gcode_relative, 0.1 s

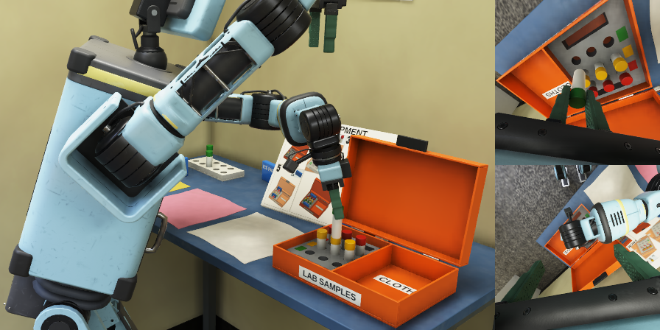R 430 -46 533, 0 0 -100, 0 100 0, 110. L 484 -68 167, 25 -4 -97, 20 98 1, 24. Base. Camera 93 -1263 636, 15 95 -28, 99 -15 2

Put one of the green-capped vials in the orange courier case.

T2 G91 G1 X0.9 Y-2.2 Z-11.5 A0.0 B0.0 C0.0 S13.5
